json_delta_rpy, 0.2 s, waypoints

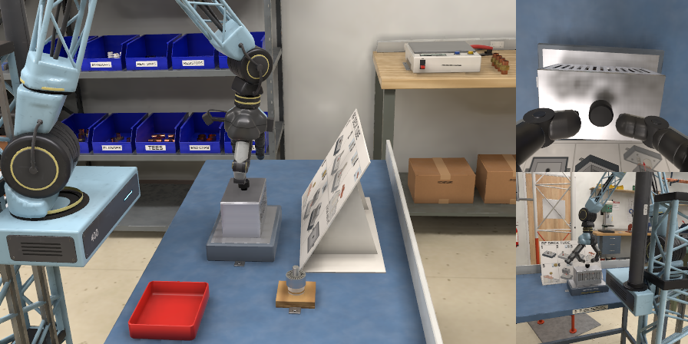R 426 260 974, -11 2 -99, -3 100 2, 33, tips 0 -32 158, 30 122 160, 0 24 160, -30 122 160. Camera 684 -1120 1520, -15 92 -36, 99 14 -4

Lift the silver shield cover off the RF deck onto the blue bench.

{"arm": {"position": {"x": 1.0, "y": 0.6, "z": -25.2}, "rotation": {"roll": 0.1, "pitch": -0.3, "yaw": 0.0}, "grip": 0.15, "thumb": {"thumb_x": 0.0, "thumb_y": 5.3, "thumb_z": 0.0}, "index": {"index_x": 0.0, "index_y": 3.0, "index_z": -2.8}, "middle": {"middle_x": 0.0, "middle_y": -5.0, "middle_z": 0.0}, "ring": {"ring_x": 0.0, "ring_y": 3.0, "ring_z": -2.8}}}
